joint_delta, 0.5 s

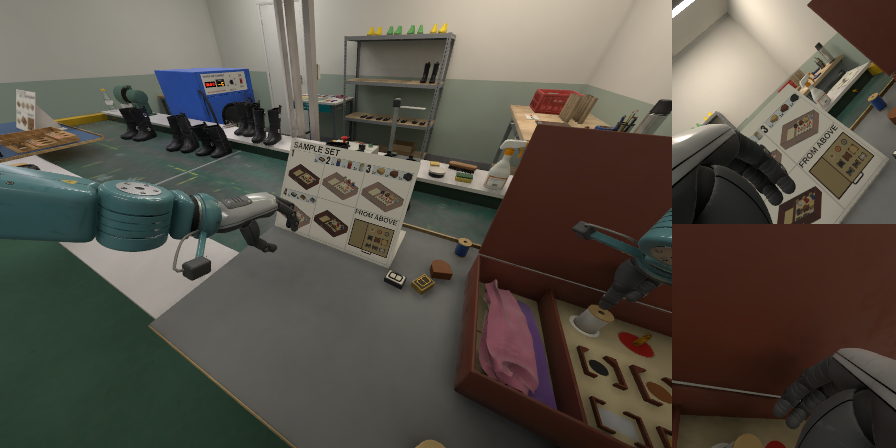R joints 86 88 -77 121 51 -98 96, 410 -517 134, -1 -5 -100, 38 -92 5, 43, tips 15 18 125, 21 76 125, 4 76 125. L joints 143 47 -140 127 24 -18 92, 500 108 204, 31 -28 -91, -66 62 -42, 41, tips 15 -19 124, 21 -75 125, 4 -75 125. Torso joints 292. Base. Head 0 37. Camera 161 0 490, 80 0 -60, 0 -100 0

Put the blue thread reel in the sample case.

R512498516510507482481501t500500500i500500500m500500500 L500500500500500500500501t500499500i500501500m500500500 B500500500 E500500
